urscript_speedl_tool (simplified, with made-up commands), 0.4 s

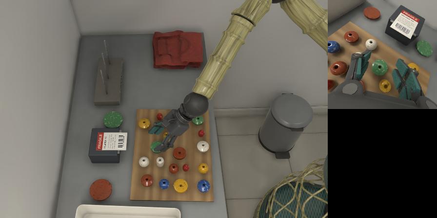R -31 1157 611, -58 79 -18, -30 0 95, 67. Base. Camera 1234, -1 84 55, 100 1 0

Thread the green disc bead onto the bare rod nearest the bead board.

speedl(in_tool([-0.028, -0.002, 0.088, 0.00, 0.00, -0.03]), a=5)
rq_move(103)
set_base([0.000, 0.000, 0.000])
